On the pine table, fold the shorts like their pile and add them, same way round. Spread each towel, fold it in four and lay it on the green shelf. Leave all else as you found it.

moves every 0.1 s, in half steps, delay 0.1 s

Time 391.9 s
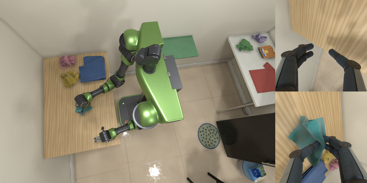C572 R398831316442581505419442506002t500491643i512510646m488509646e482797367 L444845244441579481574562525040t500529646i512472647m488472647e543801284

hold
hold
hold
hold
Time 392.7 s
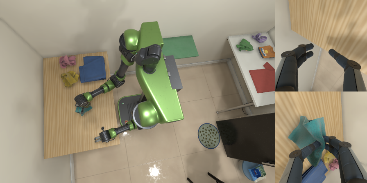C572 R398831316442581505419442507002t500491643i512510646m488509646e482797367 L444845244441579481574562525040t500529646i512472647m488472647e543801284

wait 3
R516504501501502506500
R533512500500504512500
R547518499501506518500
R555520500502506520500
R558520497502506520500
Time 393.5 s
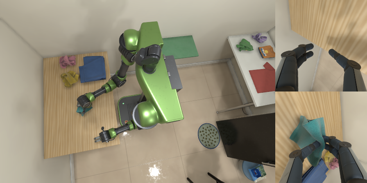C572 R401833316438578506422438508002t500491643i512510646m488510646e486798369 L444845244441579481574562525040t500529646i512472647m488472647e543801284

R562520494501506516500
R564518494501506514500
R568518491502504510500i500476487
R569516491502504508500
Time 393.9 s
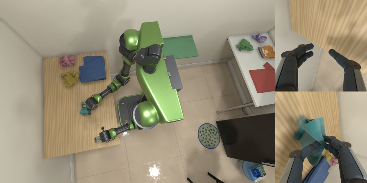C572 R409836315432572509428431509002t500491643i512510646m488510646e495801373 L444845244441579481574562525040t500529646i512472647m488472647e543801284

R571514488502504508500
R569516491502504508500
R569518491500504508500
R566520491500502508500
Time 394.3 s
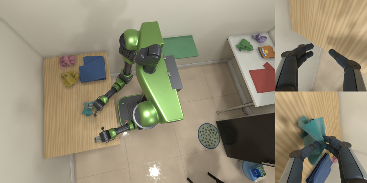C572 R421839313428568511432427511002t500491643i512510646m488510646e500802377 L444845244441579481574562525040t500529646i512472647m488472647e542801284

R564522494502500508500t500526485
R560524495502500508500
R558526495502500508500
R554526496502500508500
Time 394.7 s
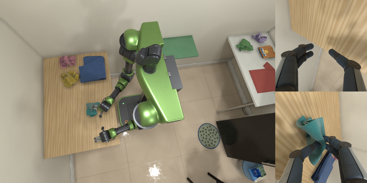C572 R431842312425565512436424511001t500492643i512510646m488510646e504802381 L444845244441579481574562525040t500529646i512472647m488472647e542801284

R548524497501500506500
R533516500
R518508501498500502500
hold
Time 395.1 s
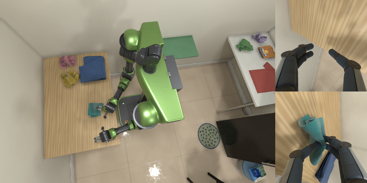C572 R439846311423562513439422510001t500492643i512510647m488510646e506802384 L444845244441579481574562525040t500529646i512472647m488472647e542801284

hold
hold
hold
R487482505500498502500
R473466507500494502500
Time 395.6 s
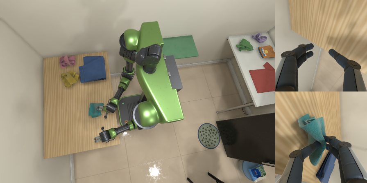C572 R439847311423562513439421511001t500492643i512510647m488510646e506802385 L444845244441579481574562525040t500529646i512472647m488472647e542801284

R458450512501492504500
R452444517501490504500
R449438522501488504500
R450434526501488506500
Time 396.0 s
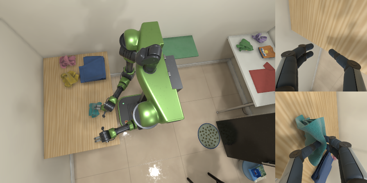C572 R434840312421561510440421508001t500492643i512510647m488510646e506802385 L444845244441579481574562525040t500529646i512472647m488472647e542801284

R451430530501486506500
R453428533501484506500
R456426537501482506500
R459426540499480506500
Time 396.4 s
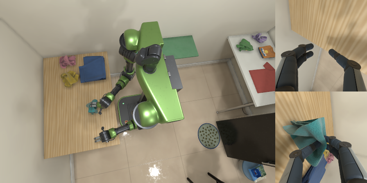C572 R426830317419559504441419503001t500492643i512510647m488510646e506802385 L444845244441579481574562525040t500529646i512472647m488472647e542801284

R462428544500480508500
R464428546500480508500
R466430547502482508500
R470432546501482506500
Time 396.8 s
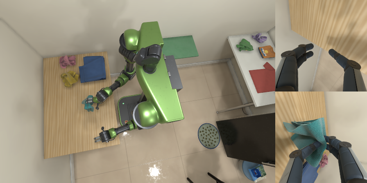C572 R419818323418556495444417497001t500492643i512510647m488510646e508802387 L444845244441579481574562525040t500529646i512472647m488472647e542801284

R474436546501484506500
R480442543499484506500
R488460531
hold
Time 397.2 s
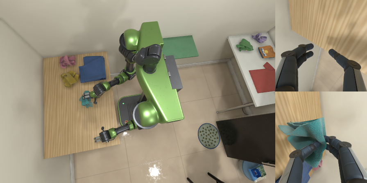C572 R414808330417554487447416492001t500492643i512510647m488510646e508802387 L444845244441579481574562525040t500529646i512472647m488472647e542801284

hold
hold
R502498502 L502498500
hold
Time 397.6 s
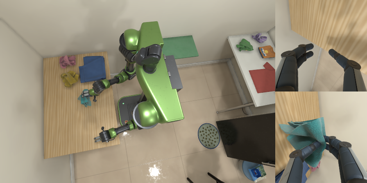C572 R413805332417553485448415491001t500492643i512510647m488510646e508802387 L444845244441579481574562525040t500529646i512472647m488472647e542801284

hold
hold
hold
hold
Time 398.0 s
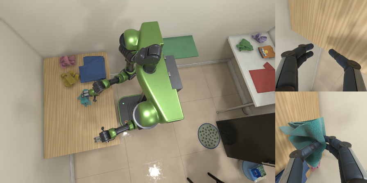C572 R413805332417553485448415491001t500492643i512510647m488510646e508802387 L444845244441579481574562525040t500529646i512472647m488472647e542801284

hold
R502490500e498490498 L502490502e500490500
R502474502e498476498 L502474502e500476500
R502454502e497460496 L502454502e500460500
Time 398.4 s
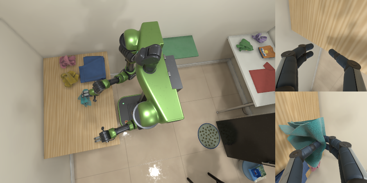C572 R413805332417553485448415491001t500492643i512510647m488510646e508802387 L444845244441579481574562525040t500529646i512472647m488472647e542801284

R502438502e495450495 L502438502e498450498
R502434502e495446495 L502434502e498446498
R502438500e495444497 L502438500e498446498
R502444500e498444498 L502444500e498446500
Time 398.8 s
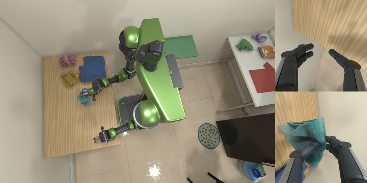C572 R413797332417553485448415491001t500492643i512510647m488510646e508795387 L444837244441579481574562525040t500529646i512472647m488472647e542794284

R502450500e502444502 L502452500e500444500
R502462502e505450505 L502464502e502450500
hold
hold
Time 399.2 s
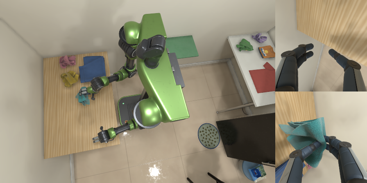C572 R413789332417553485448415491001t500492643i512510647m488510646e508787387 L444829244441579481575562525040t500529646i512472647m488472647e542785284

hold
hold
hold
hold
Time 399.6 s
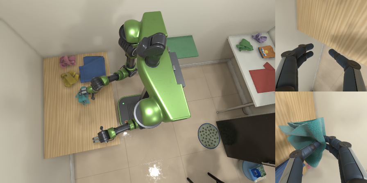C572 R413788332417553485448415491001t500492643i512510647m488510646e508785387 L444828244441579481575562525040t500529646i512472647m488472647e542783284

hold
hold
hold
B500500499
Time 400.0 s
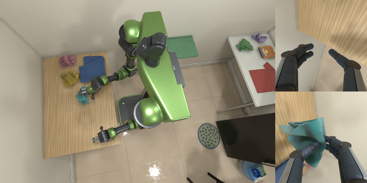C572 R413788332417553485448415491001t500492643i512510647m488510646e508785387 L444828244441579481575562525040t500529646i512472647m488472647e542783284

B498499495
B496496488
B493494480
R505498505500498500500 B491492473
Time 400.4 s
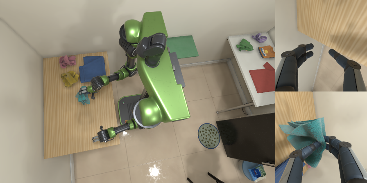C572 R413788334416553486448415492001t500492643i512510647m488510646e510785388 L443828245441579482575562524040t500529646i512472647m488472647e542783284

B489491466
B487489460
B485487454
B482486448
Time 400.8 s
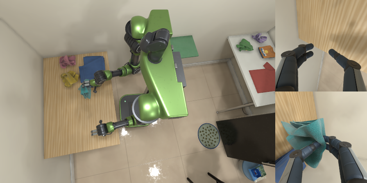C572 R418788350416553493447415496001t500492643i512510647m488510646e519785395 L439828259440579487577562517040t500529646i512472647m488472647e541783289

B481485442
B479483436
B477482431
B475481427
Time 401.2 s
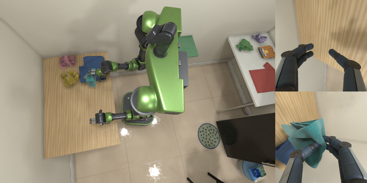C572 R428788377416553507447415505001t500492642i512510647m488510646e535785405 L434828284438579497579562504040t500529646i512472647m488472647e540783296

B474480424
B473479420
B472478417
R503498500500502500500 B471478415
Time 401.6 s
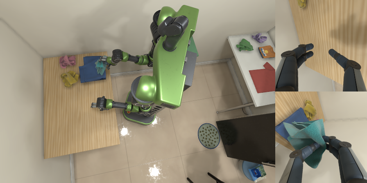C572 R446788406419553523449415515001t500492642i512510646m488510646e560785413 L435828313439579509578562489040t500529646i512472647m488472647e541783306

B471478414
B470478413
B470477412
B470477412
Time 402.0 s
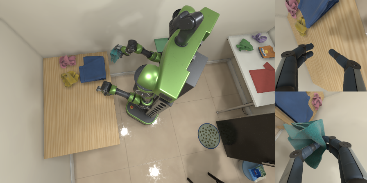C572 R477788437427553543454415527001t500492642i512510646m488510646e589785416 L443828350443579524573562470040t500529646i512472647m488472647e544783317

R502498497 B471478412
B471478414
B471478416
B472478418
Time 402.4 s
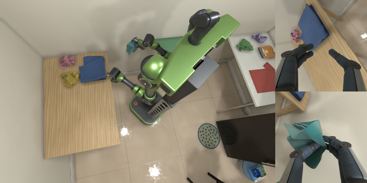C572 R521788462442553562464415539000t500493642i512510646m488510646e619785411 L463828389452579539561562451040t500529646i512472647m488472647e550783327

B474480421
B475481424
B476481429
B477482433
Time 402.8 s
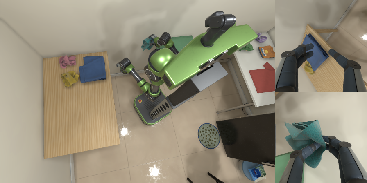C572 R561788473458553573474415546000t500493642i512509646m488510647e644785401 L488828414462579549548562438040t500529646i512472647m488472647e557783334

B479483438
B481485443
B484486449
B486488456
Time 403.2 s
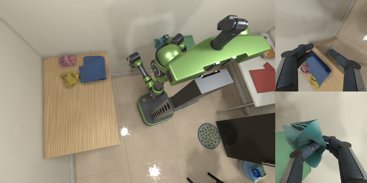C572 R590788474471553579482415550000t500493642i512509646m488510647e662785388 L508828429471579554537562431040t500529646i512472647m488472647e565783339

B488490462
B489492469
B492493475
B494495482
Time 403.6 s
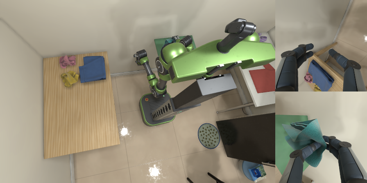C572 R611788473481553582488415552000t500493642i512509646m488511647e671785379 L525828437478579558528562427040t500529646i512472647m488472647e569783341

B497497489
hold
hold
hold
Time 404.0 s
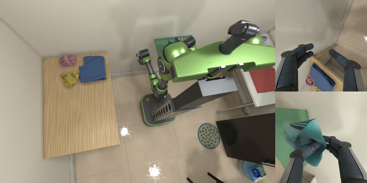C572 R619788471485553583491415552000t500493642i512509646m488511647e674785376 L531827440481579559525562426040t500529646i512472647m488472647e571783342

hold
hold
hold
hold
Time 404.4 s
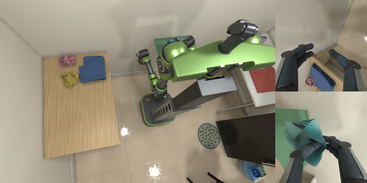C572 R619788471485553583491415552000t500493642i512509646m488511647e674785376 L531828440481579559525562425040t500529646i512472647m488472647e571783342

hold
hold
hold
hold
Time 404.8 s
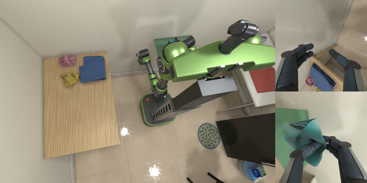C572 R619788471485553583491415552000t500493642i512509646m488511647e674785376 L531828440481579559525562426040t500529646i512472647m488472647e571783342

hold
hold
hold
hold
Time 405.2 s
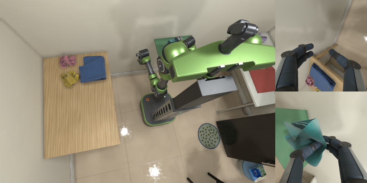C572 R619788471485553583491415552000t500493642i512509646m488511647e674785376 L531828440481579559525562426040t500529646i512472647m488472647e571783342

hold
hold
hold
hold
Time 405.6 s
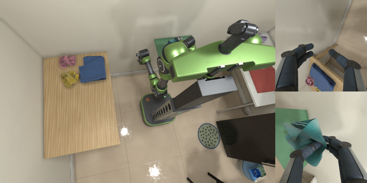C572 R619788471485553583491415552000t500493642i512509646m488511647e674785376 L531828440481579559525562426040t500529646i512472647m488472647e571783342

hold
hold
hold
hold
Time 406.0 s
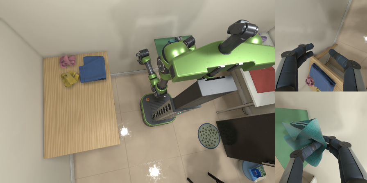C572 R619788471485553583491415552000t500493642i512509646m488511647e674785376 L531828440481579559525562426040t500529646i512472647m488472647e571783342

R514498510
R525498524
R537498536
R542500541
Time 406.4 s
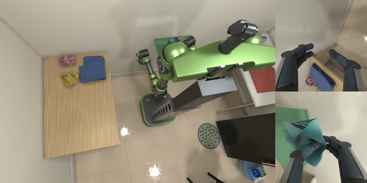C572 R620788472485553583490415552000t500493642i512509646m488511647e674785376 L531828440481579559525562426040t500529646i512472647m488472647e571783342

R545498544
R545498544
R548498546
R549500545
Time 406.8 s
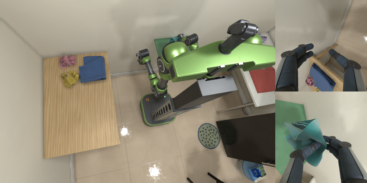C572 R627788480484553583491415553000t500493642i512509646m488511647e673785378 L531828440481579559525562426040t500529646i512472647m488472647e571783342

R552500547502502500500
R552500549
R552500549
R554502549500502500500
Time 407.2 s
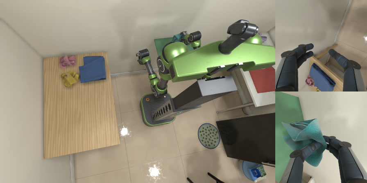C572 R634788487485553583491415552000t500493642i512509646m488511647e672785381 L531828440481579559525562426040t500529646i512472647m488472647e571783342

R555500551
R557500550
R558500550
R559502552
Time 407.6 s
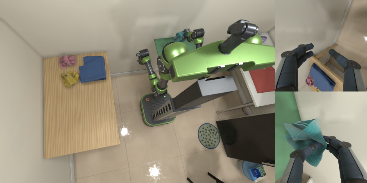C572 R643788496485553583491415552000t500493642i512509646m488511647e671784385 L531828440481579559525562426040t500529646i512472647m488472647e571783342

R561502551
R563504553
R568506556
R573508559
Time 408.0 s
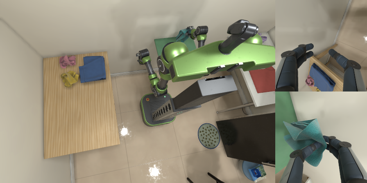C572 R653789505485553583491415552000t500493642i512509646m488511647e671784391 L531828440481579559525562426040t500529646i512472647m488472647e571783342

R577514563
R580516564
R577522561
R572524555
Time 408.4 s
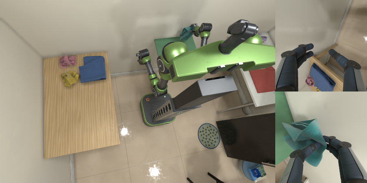C572 R665791515485553583491415552000t500493642i512509646m488511647e673782399 L531828440481579559525562426040t500529646i512472647m488472647e571783342

R562528545
R550532535
R534542518
R521550502
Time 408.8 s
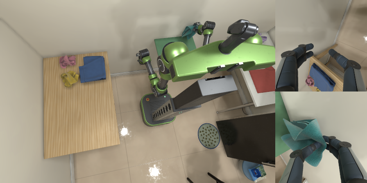C572 R675796524485553583491415552000t500493642i512509646m488511647e675781405 L531828440481579559525562426040t500529646i512472647m488472647e571783342

R511556482
R507556464
R510550445500502500500
R511542433
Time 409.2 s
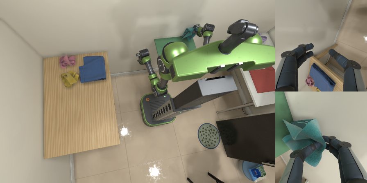C572 R678803524485553583491415552000t500493642i512509646m488511647e676781402 L531828440481579559525562426040t500529646i512472647m488472647e571783342

R512540426
R511538429502500500500
R509540431
R510542435504500501500
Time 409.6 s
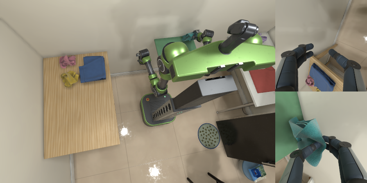C572 R680811512486553584491415552000t500493642i512509646m488511647e675784391 L531828440481579559525562426040t500529646i512472647m488472647e571783342

R510544437
R511544439
R509544441504502499500
R509544443
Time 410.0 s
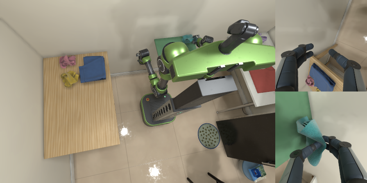C572 R681818502485551584491414551000t500493642i512509646m488511647e673785380 L531828440481579559525562426040t500529646i512472647m488472647e571783342

R508546447504500501500
R509544451504500501500
R507546454504500501500
R508546456504502501500
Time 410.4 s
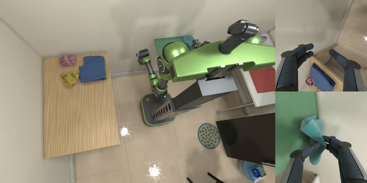C572 R683825495485550585491413549000t500493642i512509646m488511647e671784371 L531828440481579559525562426040t500529646i512472647m488472647e571783342

R506546458504500501500
R507540462504500501500
R505528473
hold
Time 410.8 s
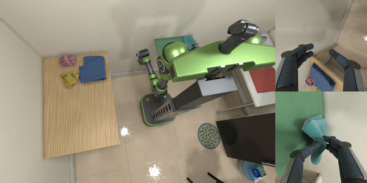C572 R684832488485548587492412547000t500493642i512509646m488511647e670784364 L531828440481579559525562426040t500529646i512472647m488472647e571783342

R500506492
hold
hold
hold
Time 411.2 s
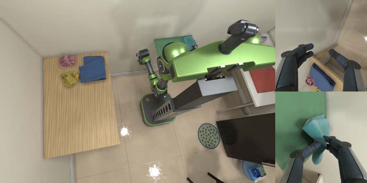C572 R684835486485547587492412546000t500493642i512509646m488511647e669783363 L531828440481579559525562426040t500529646i512472647m488472647e571783342

R500506492502500500500
R501512485
R502518479504502501500
R503520475506502501500
R503520471
